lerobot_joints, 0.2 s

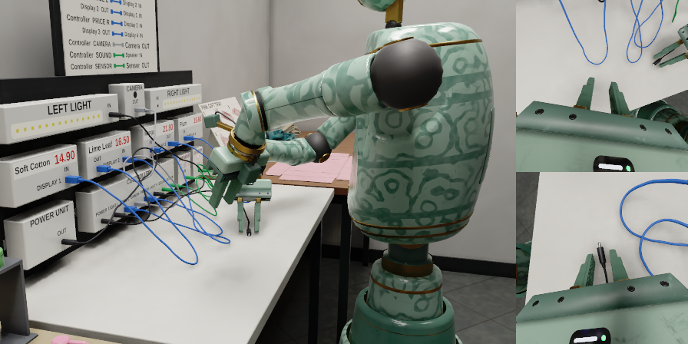R joints 48 6 -65 88 86 -93 -16, 386 105 16, -13 48 -87, 95 32 3, 28. L joints 77 101 -85 138 90 -55 26, 365 353 158, 44 -25 -86, -49 -87 0, 28. Torso joints 334. Base. Camera 36 1252 425, 27 -94 -22, -96 -27 0
{"right_j1.pos": 48.0, "right_j2.pos": 6.1, "right_j3.pos": -64.6, "right_j4.pos": 88.4, "right_j5.pos": 86.5, "right_j6.pos": -92.9, "right_j7.pos": -16.0, "right_grip.pos": 25, "left_j1.pos": 76.9, "left_j2.pos": 101.4, "left_j3.pos": -85.4, "left_j4.pos": 137.8, "left_j5.pos": 90.0, "left_j6.pos": -54.6, "left_j7.pos": 25.7, "left_grip.pos": 25, "t1.pos": 333.7, "forward.pos": 0.0, "left.pos": 0.0, "turn_left.pos": 0.0}

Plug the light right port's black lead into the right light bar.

{"right_j1.pos": 47.9, "right_j2.pos": 6.2, "right_j3.pos": -64.6, "right_j4.pos": 88.5, "right_j5.pos": 86.4, "right_j6.pos": -92.8, "right_j7.pos": -16.0, "right_grip.pos": 0, "left_j1.pos": 76.9, "left_j2.pos": 101.4, "left_j3.pos": -85.4, "left_j4.pos": 137.8, "left_j5.pos": 90.1, "left_j6.pos": -54.6, "left_j7.pos": 25.7, "left_grip.pos": 25, "t1.pos": 333.6, "forward.pos": 0.1, "left.pos": 0.0, "turn_left.pos": 0.0}
